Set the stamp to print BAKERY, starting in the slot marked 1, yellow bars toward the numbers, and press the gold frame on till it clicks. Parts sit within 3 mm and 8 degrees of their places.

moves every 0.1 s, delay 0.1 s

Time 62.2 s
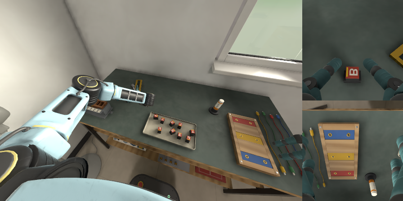C547 R610571268500600500405500530112t519434631i519566631m481566631r481434631e617524192 L457622380432546557564500577112t519592615i519408615m481476631r481524632e436557320 E517548

L497499501488500485500
L497499501487500485500
L496499501487500485500
L496500501487500485500
L496500502488500485500
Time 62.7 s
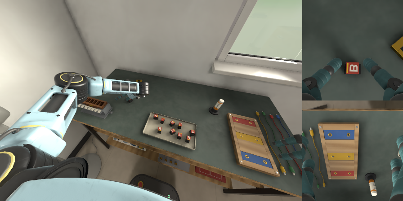C547 R610571268500600500405500530112t519434631i519566631m481566631r481434631e617524192 L457623381445571545564500577112t519592615i519408615m481476631r481524632e427553319 E517548

L497500502488500485500
L497500501488501485500
L497501501488501485500
L496501501488500485500
L496501502488500485500
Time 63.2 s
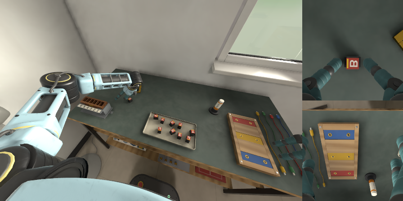C547 R610571268500600500405500530112t519434631i519566631m481566631r481434631e617524192 L456624382464588530565500576112t519592615i519408615m481476631r481524632e420552317 E517548

L497501501488500485500
L498501501489500487500
L498501500491500489500
L499500500494500492500
L499500500496500495500
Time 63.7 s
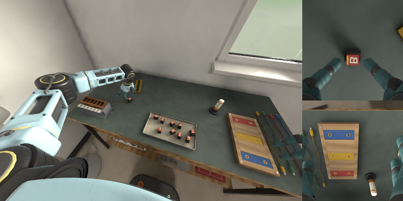C547 R610571268500600500405500530112t519434631i519566631m481566631r481434631e617524192 L456624382482597515565500576112t519592615i519408615m481476631r481524632e418553316 E517548

hold
L499500499
hold
hold
L500505498
L500510498
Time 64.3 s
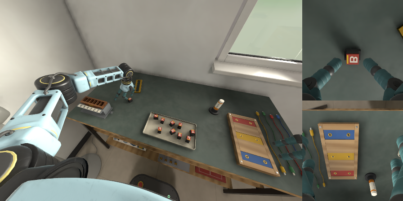C547 R610571268500600500405500530112t519434631i519566631m481566631r481434631e617524192 L456625382484598514565500576112t519592615i519408615m481476631r481524632e418554316 E517548

L500514498
L500514498
L500511499
L500507499
hold
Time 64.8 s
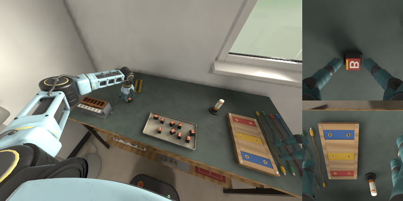C547 R610571268500600500405500530112t519434631i519566631m481566631r481434631e617524192 L456631382484598514565500576112t519592615i519408615m481476631r481524632e419556316 E517548

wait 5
L500499499
hold
hold
Lm500510501r500490501
hold
Lm500510500r500489500
Lm500512499r500487498
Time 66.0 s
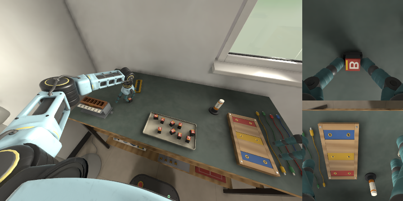C547 R610571268500600500405500530112t519434631i519566631m481566631r481434631e617524192 L456631382484598514565500576112t519592615i519408615m481482633r481517633e419556316 E517548

Lm500513498r500486497
Lm500513497
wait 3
L499496499
L499489499
L496473498
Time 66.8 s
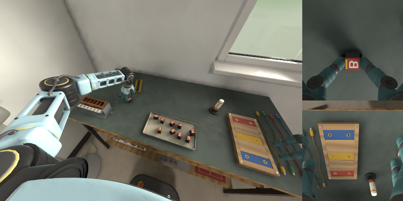C547 R610571268500600500405500530112t519434631i519566631m481566631r481434631e617524192 L456629382484598514565500576112t519592615i519408615m481483634r481516634e419555316 E517548

L491458495500498500500
L477447488500494500500
L462444479499490500500
L444452471499486500500
L433464465499483500500
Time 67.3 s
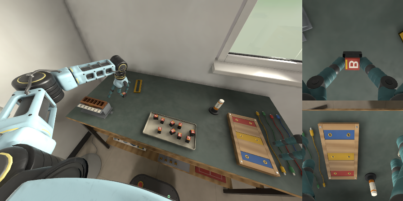C547 R610571268500600500405500530112t519434631i519566631m481566631r481434631e617524192 L441606374483598512554499584112t519592615i519408615m481483634r481516634e405547309 E517548

L428479462499482500500
L431491463499482500500
L444498469499485500500
L459502478499489500500
L476508487499493500500
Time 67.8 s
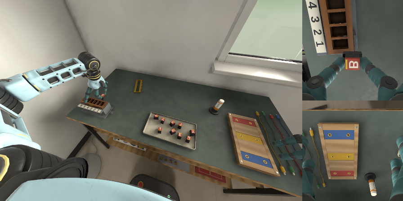C547 R610571268500600500405500530112t519434631i519566631m481566631r481434631e618524192 L416603360481598507534499594112t519592615i519408615m481483634r481516634e388547291 E517548

L489514494
L496514497
L499511499
L500506499
hold
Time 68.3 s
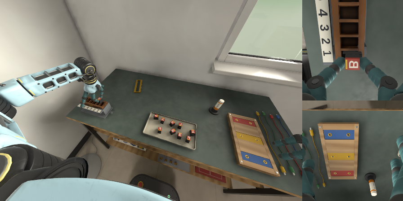C547 R610571268500600500405500530112t519434631i519566631m481566631r481434631e617524192 L414608359481598506532500595112t519592615i519408615m481483634r481516634e387548290 E517548

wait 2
L500500498
L501501496500499500500
L501501494
L502502494
L501504496
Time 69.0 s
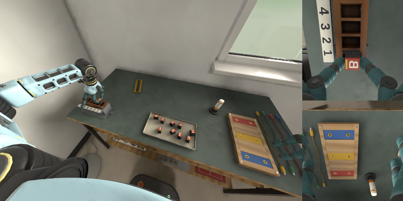C547 R610571268500600500405500530112t519434631i519566631m481566631r481434631e617524192 L415609358481598506531500595112t519592615i519408615m481483634r481516634e386548289 E517548

L501506498
L500506499
L500506499
L500506499
L500506499
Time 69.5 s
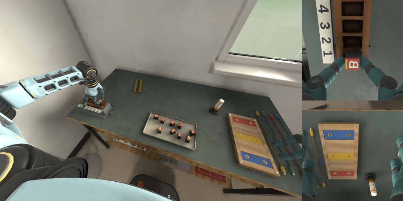C547 R610571268500600500405500530112t519434631i519566631m481566631r481434631e617524192 L415613358481598506531500595112t519592615i519408615m481483634r481516634e387548289 E517548

L500506499
L500506499
L500504499
hold
hold
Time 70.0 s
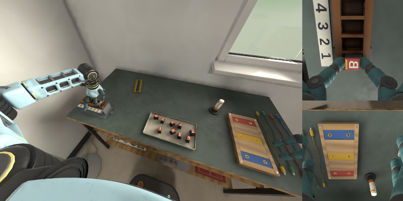C547 R610571268500600500405500530112t519434631i519566631m481566631r481434631e617524192 L415614358481598506531500595112t519592615i519408615m481483634r481516634e387549289 E517548

Lm500496500r500506500
Lm500493500r500510500
Lm500491500r500511500
Lm500495500r500512500
Lm500501500r500508500
Lm500504500r500500501
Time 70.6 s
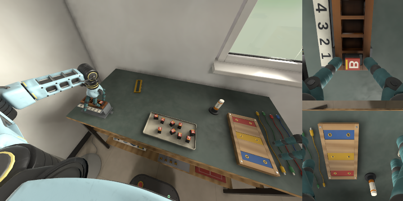C547 R610571268500600500405500530112t519434631i519566631m481566631r481434631e617524192 L415615358481598506531500595112t519592615i519408615m481476634r481528634e387549289 E517548

Lm500507500r500493500
Lm500509500r500492500
Lm500509500r500494500
Lr500494500
Lm500503499r500490499
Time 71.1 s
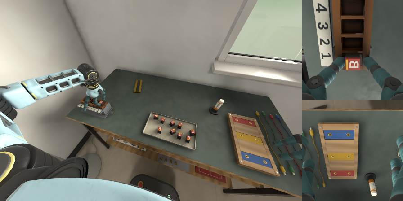C547 R610571268500600500405500530112t519434631i519566631m481566631r481434631e617524192 L415614358481598506531500595112t519592615i519408615m481484635r481524635e387549289 E517548

Lm500498499r500491499
Lm500494498r500497499
Lm500492498r500500499
Lm500492498r500503499
Lm500498501r500505500
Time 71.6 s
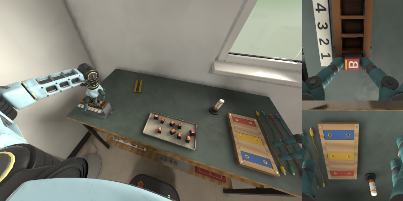C547 R610571268500600500405500530112t519434631i519566631m481566631r481434631e617524192 L415615358481598506531500595112t519592615i519408615m481478633r481518634e387548289 E517548

L500500498m500502501
Lm500503500r500502499
L500500499m500502499r500501498
Lr500501498
Lm500500499
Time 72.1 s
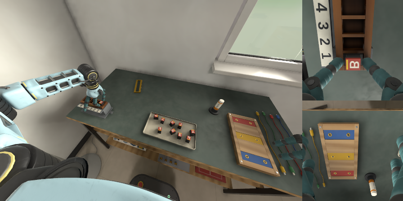C547 R610571268500600500405500530112t519434631i519566631m481566631r481434631e617524192 L415615358481598506531500595112t519592615i519408615m481479633r481522632e387549289 E517548

Lm500499499r500500499
L500497499m500499499
L500493499
L502487498500498500500
L505481498500496500500
L516481495500490500500
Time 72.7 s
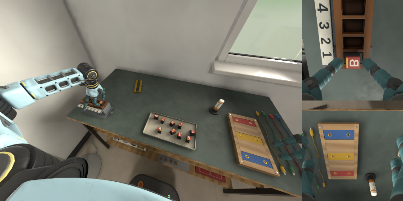C547 R610571268500600500405500530112t519434631i519566631m481566631r481434631e617524192 L415612357481598506530500595112t519592615i519408615m481478632r481522631e387548289 E517548

Re500499501 L531487491500481500500e510495515
L548494487500471500500
L562498484500463501500
L571500482500458501500
L575500481500455500500
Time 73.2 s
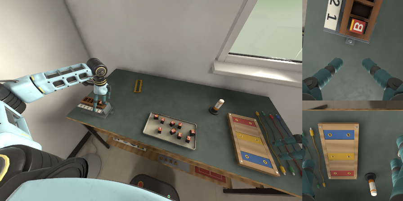C547 R610571268500600500405500530112t519434631i519566631m481566631r481434631e617524192 L434608353479598499491500600112t519592615i519408615m481478632r481522631e395547300 E517548

L577500480500455499500e539500535
L578499480500455499500
L578500481500454499500
L579502482499454499500
L579510483499455499500
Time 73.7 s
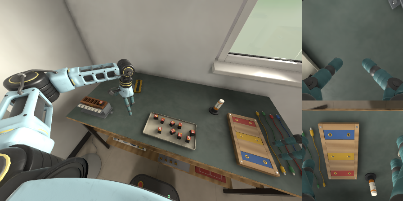C547 R610571268500600500405500530112t519434631i519566631m481566631r481434631e617524192 L469608344485598486428499570112t519592615i519408615m481478632r481522631e414548314 E517548

L579521484500455499500
L573531486500459499500
L561537488500465498500
L544534491500475498500
L525524495501485498500
